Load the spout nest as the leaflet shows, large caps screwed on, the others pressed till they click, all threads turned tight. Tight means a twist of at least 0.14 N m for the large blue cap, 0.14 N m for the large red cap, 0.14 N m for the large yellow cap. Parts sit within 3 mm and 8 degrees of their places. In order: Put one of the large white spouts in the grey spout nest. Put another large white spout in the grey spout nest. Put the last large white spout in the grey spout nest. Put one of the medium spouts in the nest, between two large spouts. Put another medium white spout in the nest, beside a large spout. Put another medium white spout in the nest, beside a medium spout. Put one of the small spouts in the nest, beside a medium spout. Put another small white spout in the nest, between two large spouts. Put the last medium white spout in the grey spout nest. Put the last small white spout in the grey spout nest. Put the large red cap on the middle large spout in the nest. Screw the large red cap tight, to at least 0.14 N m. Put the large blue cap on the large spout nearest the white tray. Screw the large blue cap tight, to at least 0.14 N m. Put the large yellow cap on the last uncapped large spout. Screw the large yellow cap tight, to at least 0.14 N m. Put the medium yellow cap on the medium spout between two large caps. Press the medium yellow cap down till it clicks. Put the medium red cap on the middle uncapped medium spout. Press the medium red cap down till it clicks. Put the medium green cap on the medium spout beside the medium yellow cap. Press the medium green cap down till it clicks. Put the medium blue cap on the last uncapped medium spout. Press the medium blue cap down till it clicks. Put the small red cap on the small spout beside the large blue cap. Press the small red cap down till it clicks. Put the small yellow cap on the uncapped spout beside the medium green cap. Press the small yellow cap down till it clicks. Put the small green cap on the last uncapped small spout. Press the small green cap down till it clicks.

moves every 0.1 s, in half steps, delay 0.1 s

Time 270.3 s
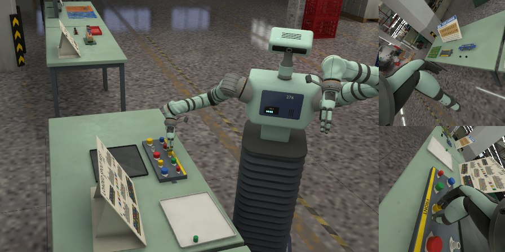C527 R488750684499600498491498400023t513520605i517556604m503556603e543706754 L622644551500600500520500598081t513510603i518411604m503410605e693620600

Ri500504502m500504503
Rm500505503
R500518504t500497500i500508502m500509503
R500508504t500492500i501515502m501516503
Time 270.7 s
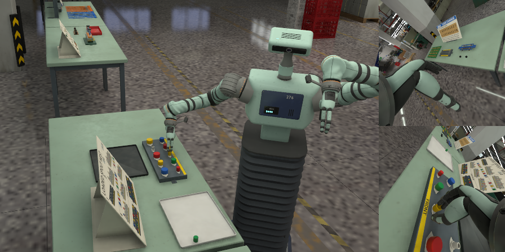C527 R488750685499600498491498400024t513520605i517557604m503557604e543706754 L622644551500600500520500598081t513510603i518411604m503410605e693620600

R499492498t500491499i501518501m501519502
R506476467504504498500t500493500i501518501m501518502
R516462435502508499500i500505500m500506500e466502486
R524468407500512500500i500496499m499496499e457518470
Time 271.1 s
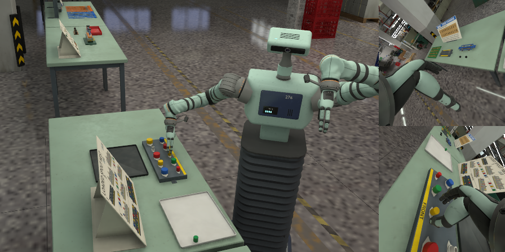C527 R489746678500600500488500401051t513511605i518575606m504575606e538705754 L621644552500600500520500598081t513510603i518411604m503410605e693620600

R527484389500514500500i500493499m499493499e447536451
R528492382500514500500e444546434
R528494382498514501500e447550420
R528494382498514501500m500499500e449550409
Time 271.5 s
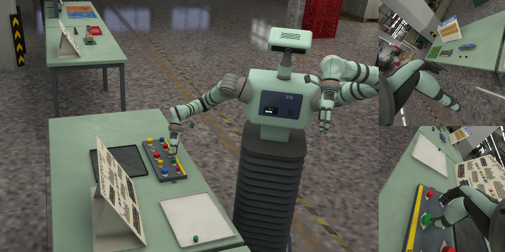C527 R494744652500600500477500403045t513510605i518568605m503569605e526715740 L621644551500600500520500598081t513510603i518411604m503410605e693620600

R528496382498514501500e453550398
R528496382498516501500e461546386
R530496381498516501500e473542379
R530494381498514501500e484536374
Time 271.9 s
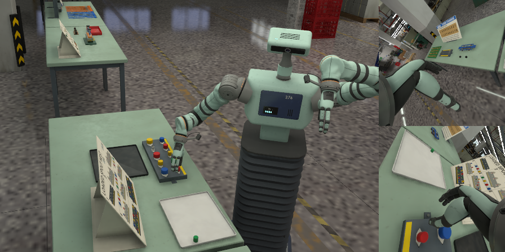C527 R499745628500600500467500406045t513511605i518568605m503568605e518723722 L621644551500600500520500598081t513510603i518411604m503410605e693620600

R530496381500514500500e495530370
R529496384500514500500e506524370
R529496384497514499500
R529498384497514499500
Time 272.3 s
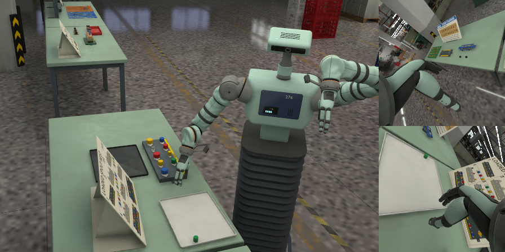C527 R504744601500600501457500410045t513511605i518568605m503568605e516729693 L621644551500600500520500598081t513510603i518411604m503410605e693620600

R530498381498514501500
R530498381498514501500
R531498383500514500500
R531498383498514501500
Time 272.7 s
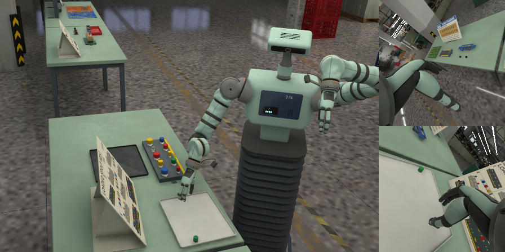C527 R511744571500600501445501416045t513511605i518568605m503568605e523727659 L621644551500600500520500598081t513510603i518411604m503410605e693620601

R531498383498514501500
R529502384497514499500
R528508386497514499500
R525522400498512501500
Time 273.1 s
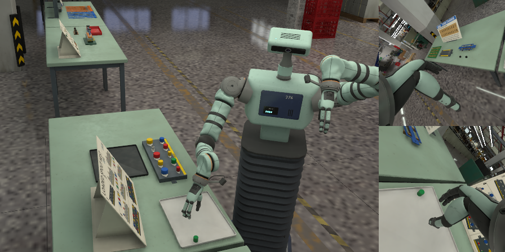C527 R516745544500600501436501423045t513511605i518568605m503568605e531714636 L621644551500600500520500598081t513510603i518411604m503410605e694620601

R523536421498510501500
R515536457
R505530487
R503518501497500499500
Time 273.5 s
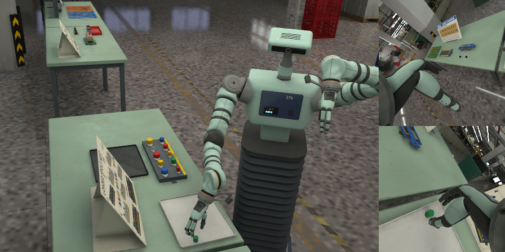C527 R519753532499600501432500426045t513511605i518568605m503568605e537704624 L622644551500600500520500598081t513510603i518411604m503410605e694620601

hold
hold
hold
hold
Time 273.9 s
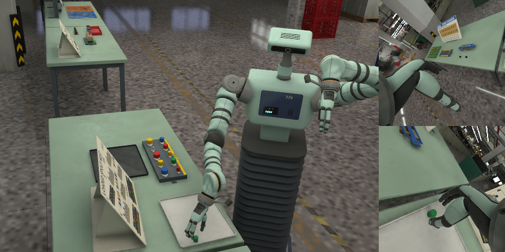C527 R519753532499600500432499426045t513511605i518568605m503568605e537704625 L621644551500600500520500598081t513510603i518411604m503410605e694620601

hold
R502498504
R500498506
hold
hold
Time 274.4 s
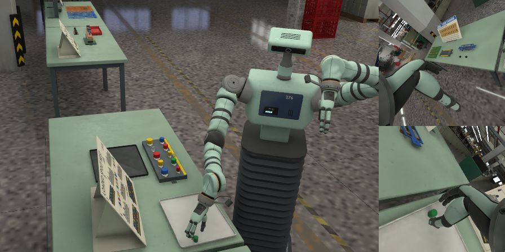C527 R519754532499600500432500426045t513511605i518568605m503568605e537704625 L621644551500600500520500598081t513510603i518411604m503410605e694620601

hold
R499510503t500504500i500495501m500495500
R498522505
R498522505t500504500i500495500m500495500
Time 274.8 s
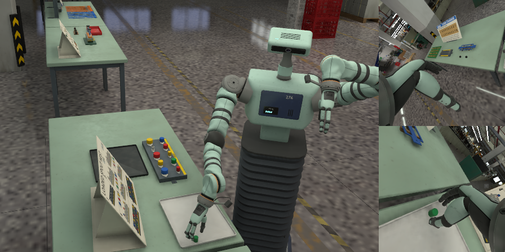C527 R519757532499600500432500426039t513513605i518565606m503565605e537704625 L621644551500600500520500598081t513510603i518411604m503410605e694620601

R500520504t500504500i500494500m500495500
R500510504t500505500i500494500m500495500
Ri500494500m500495500
Rt500505500i500494500m500495500
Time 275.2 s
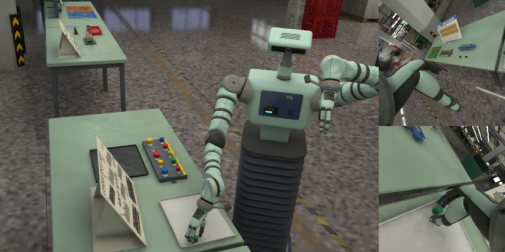C527 R518760533499600500432500426028t513518605i518558606m503559605e538704624 L621644551500600500520500598081t513510603i518411604m503410605e694620601

Rt500505500i500493500m500495500
Rt500506500i500494500m500495500
Rt500506500i500493500m500494500
Rt500506500i500493500m500494500
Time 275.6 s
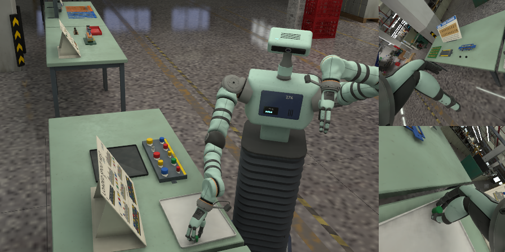C527 R518760533499600500432500426016t513523605i518551606m503553606e538704624 L621644551500600500520500598081t513510603i518411604m503410605e694620601

Rt500502500i500496500m500494500
Rt500501499i499499499m500494500
Rt500507498i499494498m500499499
Rt501511498i499494498
